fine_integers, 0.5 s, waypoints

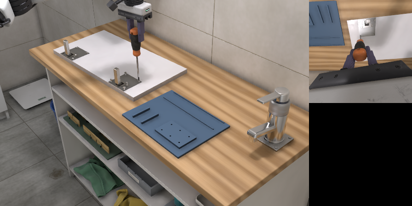R 834 241 200, 0 0 -100, -50 86 0, 31. Camera 481 -944 778, 27 78 -57, 94 -35 -4
83413,24084,19984,-8201,30315,-74,3121

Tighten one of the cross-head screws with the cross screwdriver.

82970,24375,20044,-23222,21094,-64,2170
